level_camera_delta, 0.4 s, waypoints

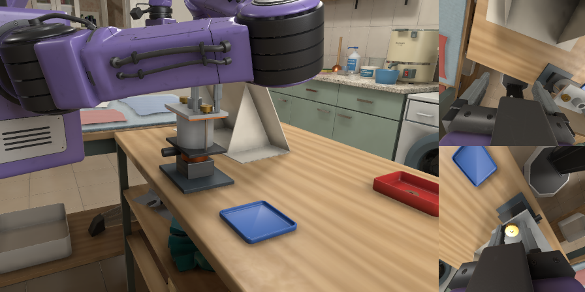R -25 137 704, 0 100 0, -100 0 -7, 36. L -170 69 1006, 0 100 0, 68 0 -74, 94. Base. Camera 328, 1 31 95, 100 -2 0

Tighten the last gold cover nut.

R500500500500527500464 L500500500 B500500500
